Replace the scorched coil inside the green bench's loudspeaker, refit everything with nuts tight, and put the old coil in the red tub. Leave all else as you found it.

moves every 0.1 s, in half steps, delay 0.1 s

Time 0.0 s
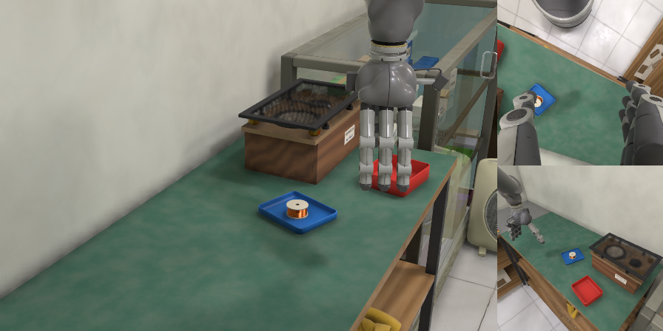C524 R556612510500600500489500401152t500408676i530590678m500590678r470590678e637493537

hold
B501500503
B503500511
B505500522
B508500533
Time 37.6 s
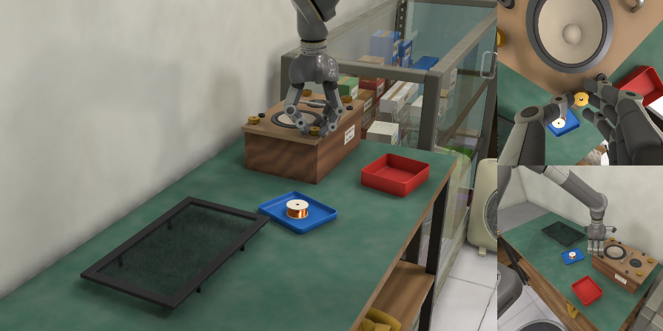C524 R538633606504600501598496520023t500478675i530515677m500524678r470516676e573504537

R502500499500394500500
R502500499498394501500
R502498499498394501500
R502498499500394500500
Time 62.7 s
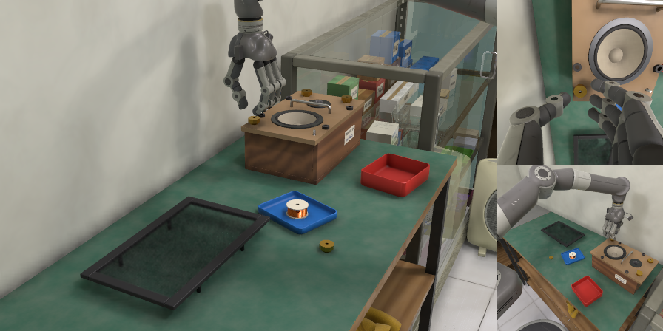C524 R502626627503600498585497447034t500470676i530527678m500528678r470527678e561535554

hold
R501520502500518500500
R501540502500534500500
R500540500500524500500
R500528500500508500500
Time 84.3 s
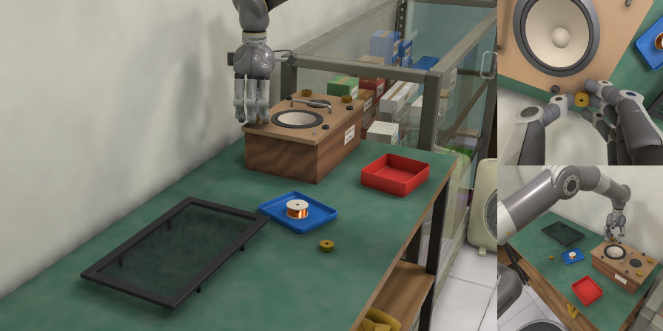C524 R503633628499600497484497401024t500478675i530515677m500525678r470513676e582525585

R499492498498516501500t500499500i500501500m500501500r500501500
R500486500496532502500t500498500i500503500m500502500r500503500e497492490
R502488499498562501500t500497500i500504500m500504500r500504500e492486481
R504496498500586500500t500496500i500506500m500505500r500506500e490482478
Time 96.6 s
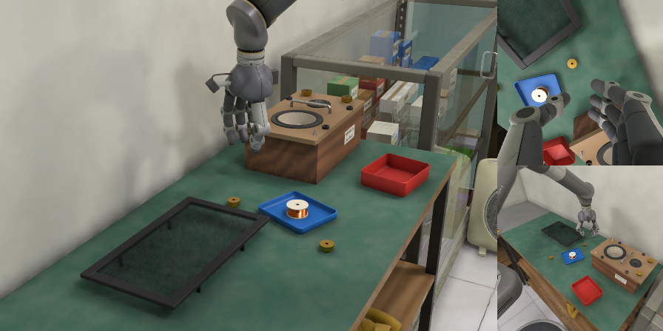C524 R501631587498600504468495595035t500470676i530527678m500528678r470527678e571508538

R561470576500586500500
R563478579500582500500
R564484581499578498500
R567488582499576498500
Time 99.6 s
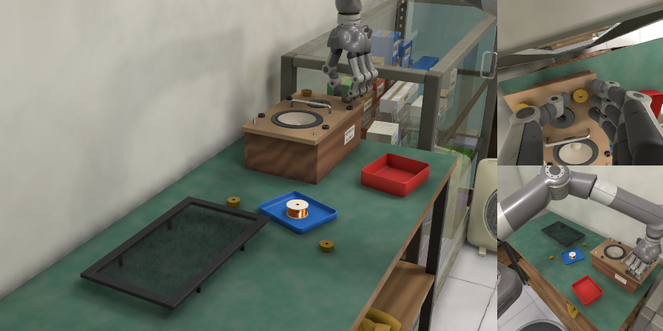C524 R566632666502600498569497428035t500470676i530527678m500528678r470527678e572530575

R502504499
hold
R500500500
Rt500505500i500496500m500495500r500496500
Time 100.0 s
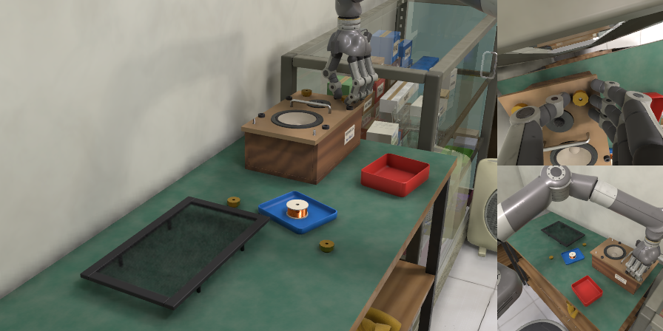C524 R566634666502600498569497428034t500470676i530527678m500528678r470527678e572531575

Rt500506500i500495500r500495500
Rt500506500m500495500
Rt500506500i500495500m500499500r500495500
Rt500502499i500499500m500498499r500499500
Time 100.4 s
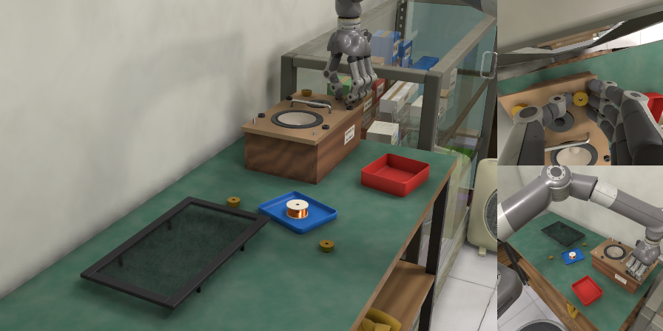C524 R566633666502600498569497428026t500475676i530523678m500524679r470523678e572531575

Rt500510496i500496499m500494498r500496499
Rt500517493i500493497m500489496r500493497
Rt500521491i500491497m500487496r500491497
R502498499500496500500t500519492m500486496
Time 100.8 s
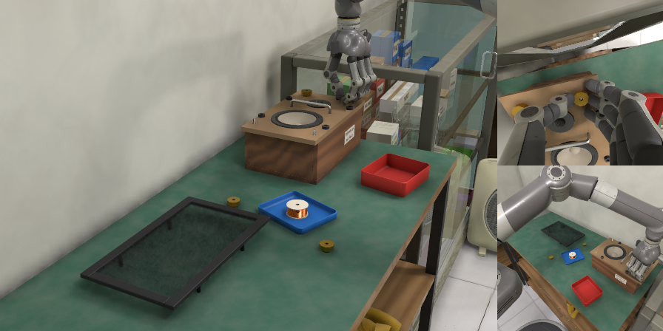C524 R566634667502600498569497428023t500478675i530517676m500524678r470517676e572531575

R501498497500476500500t500519492i500495498m500484495r500495498
R503498496500456500500i500497499m500483495r500497499
R503498496500446500500t500517493
R503498496500440500500t500516494i500500501m500484496r500500501
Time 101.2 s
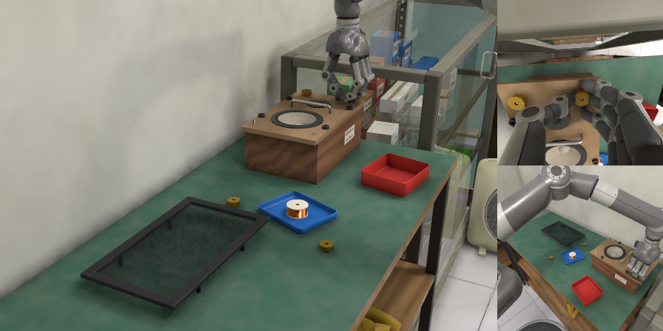C524 R566634667503600498584497445022t500480675i530511674m500525678r470512674e573530576

R503498496500424500500t500515495
R503498496500404500500t500514495i500501501m500485496r500501501
R504500498500394500500t500512496i500502501m500486496r500502501
R504500498500392500500t500510497i500503501m500488497r500503501e525468509
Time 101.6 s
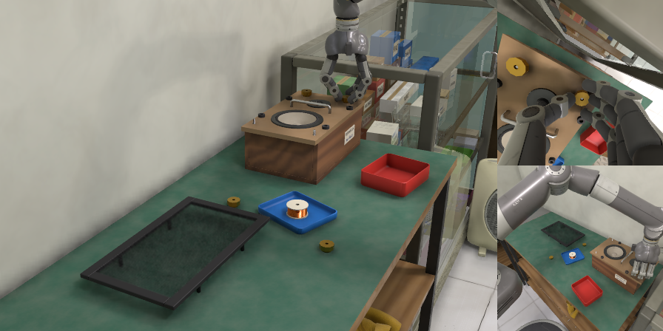C524 R566634666503600500600497505022t500480675i530512675m500525679r470512675e577524577

R504500498500394500500t500507497i500504501m500489497r500504501
R504500500500394500500t500506498m500490498
R504500500500394500500t500505498i500503501m500491498r500503501
R503500501500394500500t500506498m500489497
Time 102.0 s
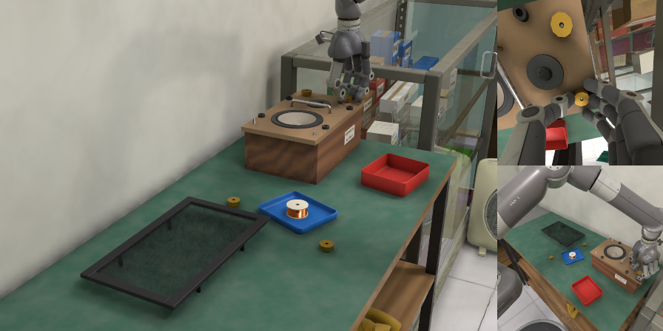C524 R566633666502600503566496575023t500478676i530515676m500525679r470516676e583517579

R503500501498394501500t500508497i500501500r500501500
R503500501498394501500t500509497r500499500
R503500501500394500500t500510497i500498500m500489497
R501500502500394500500t500511496m500488496r500498499
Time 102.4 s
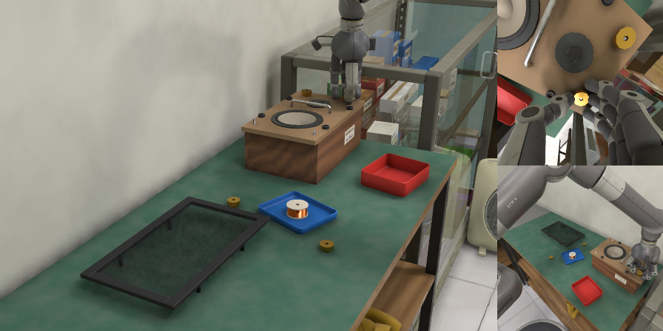C524 R567633666500600503491497599023t500478676i530516676m500524679r470516677e591511584

R501500502500394500500
R501500502498394501500t500510497r500499500
R501500502498394501500t500509497m500489497
R499500503500394500500i500501500r500501501
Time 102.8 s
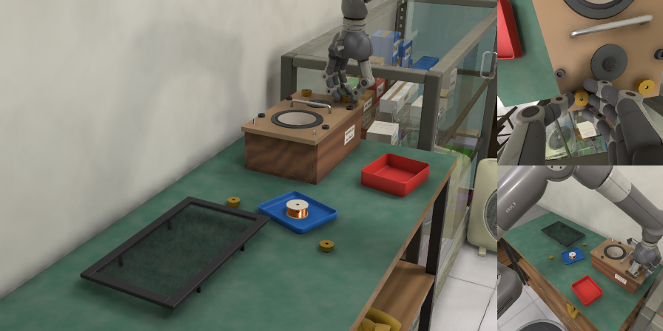C524 R567633666497600502421497562023t500478676i530515677m500524679r470515676e600508589

R499502503500394500500t500508497m500490497
R498502501500394500500t500507498i500502500m500491497r500501500
R498502501500394500500t500506498m500491498r500502500
R498502501498394501500m500490497
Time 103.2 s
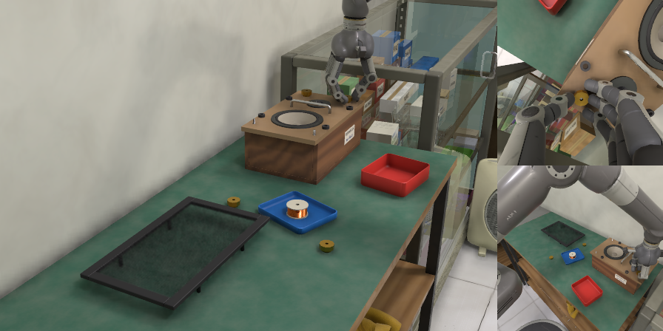C524 R567633666497600500401497485023t500478676i530516677m500524679r470516677e609508595

R498502501498394501500t500507498r500501500
R497502499500402500500t500509497i500499500m500489497r500499500
R497500499500440500500t500510497
R499502498500480500500i500498499m500488496r500498499
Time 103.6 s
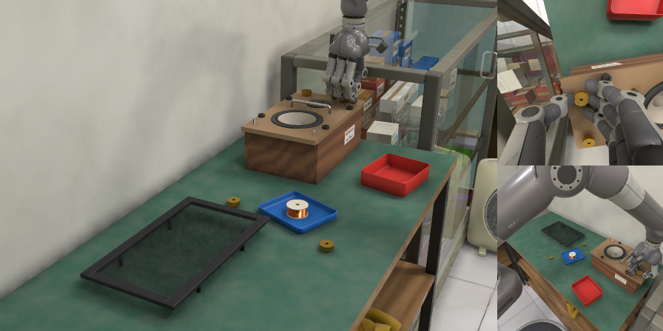C524 R567633667498600498437497422023t500478676i530516677m500524679r470517677e615510600

R499502498
Rt500509497m500489497
Rt500507498i500501500m500492498r500500501
Rt500502499i500501500m500497499r500501500
Rt500499500m500501500r500501500
Rt500498500i500502500m500502500r500503500
Rt500497500i500504500m500503500r500504500
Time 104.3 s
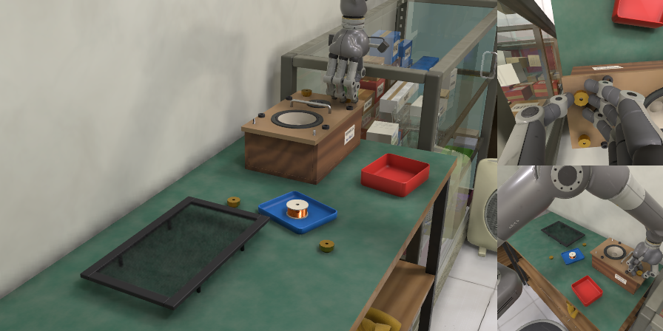C524 R567633667498600497440497420025t500477676i530515676m500525679r470516676e615510600

Rt500496500i500505501m500505500r500505501
Rt500494499i500508501m500503499r500507501
Ri500507501m500500499r500507501
Ri500506501
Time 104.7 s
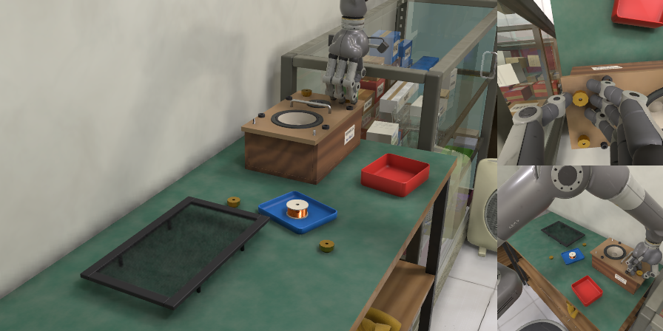C524 R567634667498600497440497420033t500473676i530520677m500529679r470521677e615510600

Rt500499500
Ri500502501m500499500r500502501
R500498500
R500496500500502500500t500501500
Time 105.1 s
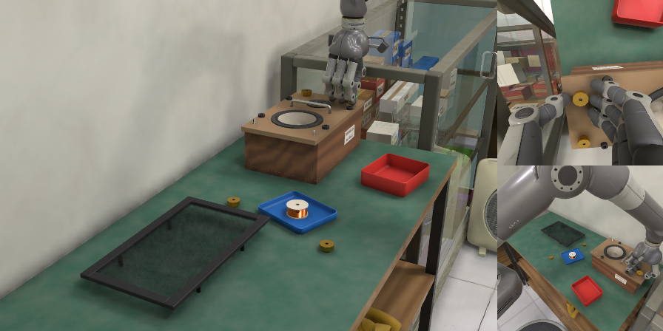C524 R567634667498600497440497420034t500470676i530526678m500528678r470526678e615510600

R500490500500514500500
R502486499500534500500
R502490499500566500500
R501496497500594500500e470490478
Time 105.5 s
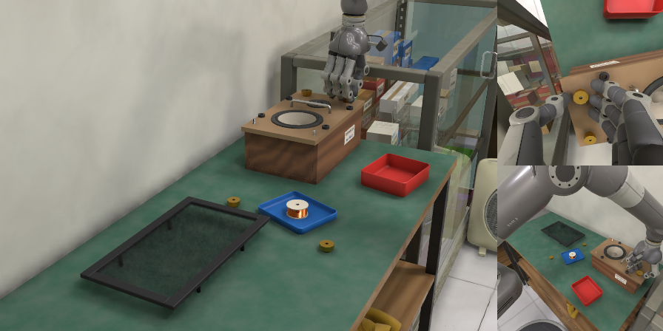C524 R567632667497600498426496433034t500471676i530527678m500527678r470527678e615509599

R501500497500606500500
R500500496500608500500
R502500499500608500500
R500498500500608500500
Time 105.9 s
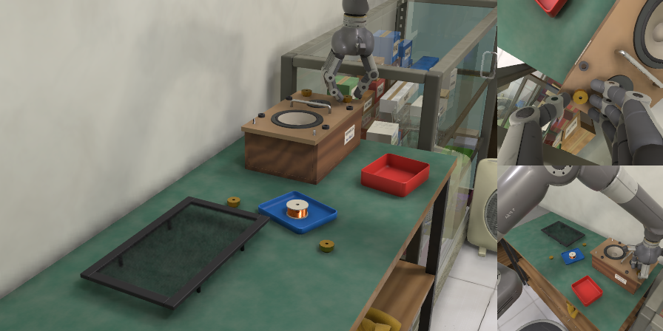C524 R567631666496600500400496507033t500471675i530527678m500527678r470527678e608507594

R499500498499606498500
R498500496499606498500
R498500496500608500500
R499500498500608500500
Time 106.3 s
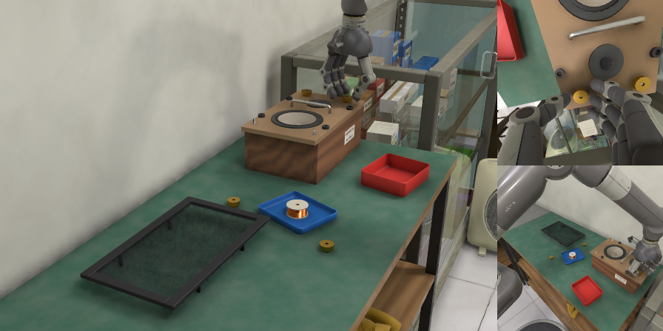C524 R567631666498600502438497578033t500471675i530527678m500527678r470527678e600507589

R497500499500608500500
R496500502502608499500
R497500499502606499500
R499500498500606500500
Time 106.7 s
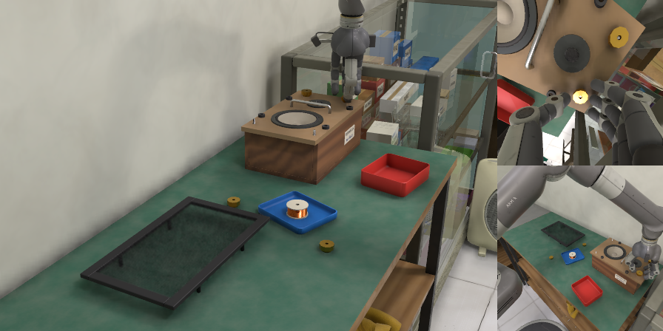C524 R566631666501600503515497599033t500471675i530527678m500527678r470527678e592510583

R500500500500608500500
R499502503500608500500
R496500502500606500500
R498500501500608500500
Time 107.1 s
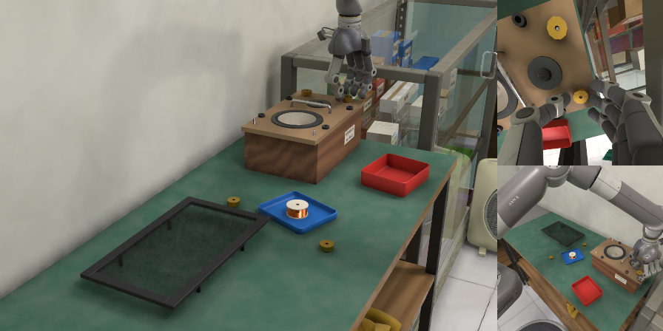C524 R566631666503600502583497556033t500471675i530527678m500527678r470527678e583516579

R501500502500608500500
R501500502500606500500e467540486
R501500502500606500500
R501502502499608498500
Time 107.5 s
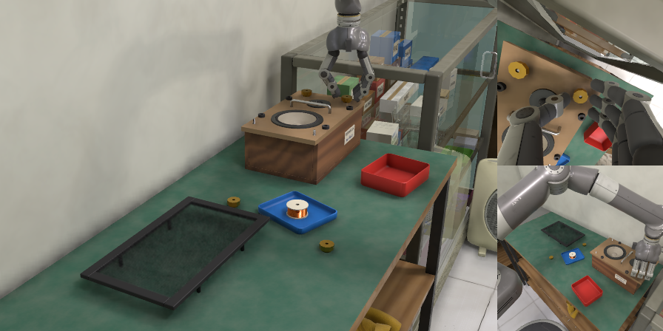C524 R566631666503600499597497477033t500471675i530527678m500527678r470527678e576524576

R501500502500608500500
R501502502502602499500
R500508500500576500500
R500514500500548500500
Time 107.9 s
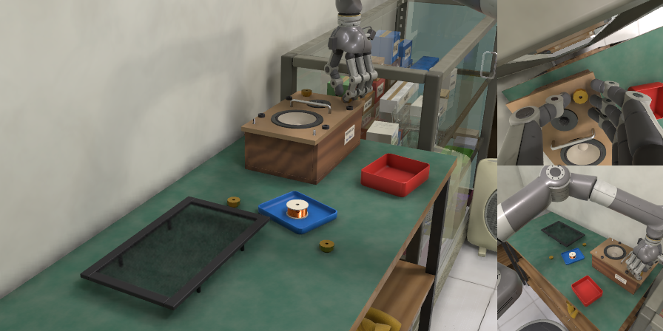C524 R566632667502600497553497416033t500471675i530527678m500527678r470527678e571532575

R501510502500524500500
hold
hold
hold
Rt500503500i500496500m500496500r500495500
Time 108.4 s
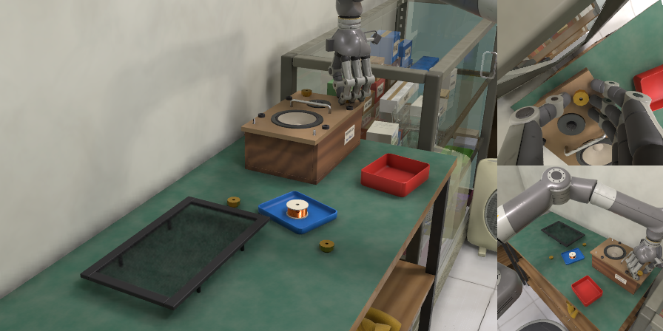C524 R566633667501600497539497408033t500471675i530527678m500527678r470527678e570535575

Rt500510500i500495500m500490500
Ri500495500m500495500r500494500
Rt500504500i500495500m500501500r500494500
Rt500498500i500495500r500495500
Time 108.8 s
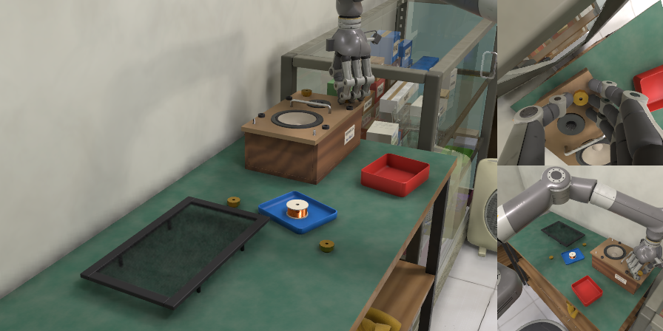C524 R566633667501600497540497408026t500476676i530522678m500525679r470522678e570535575

Rt500504498i500499499m500494498r500499499
Rt500508497i500498499m500491498r500499499
Rt500512496i500498498m500490498r500498498
R502500499500492500500
R502500499500454500500t500510497
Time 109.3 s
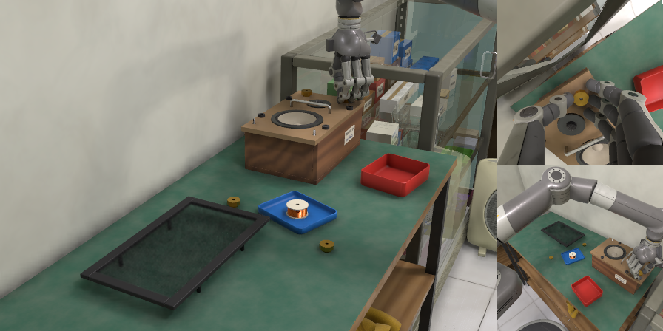C524 R566633667501600497541497409025t500477675i530518677m500525679r470518677e570535575

R501500497500416500500i500499500
R501500497500398500500
R501500497500392500500
R501500497500392500500
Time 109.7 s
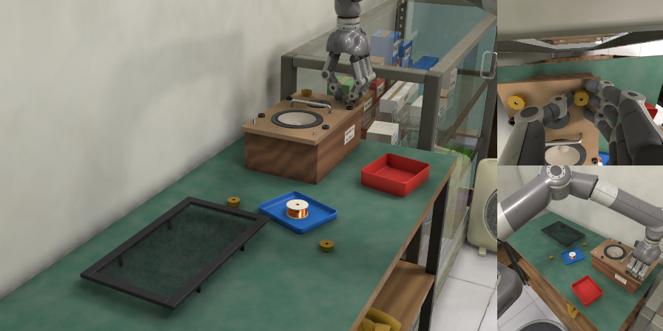C524 R566633666503600498586497450025t500477675i530517676m500526679r470517676e573530576

R502500499500392500500
R502500499500394500500
R504500498500394500500
R502500499500394500500
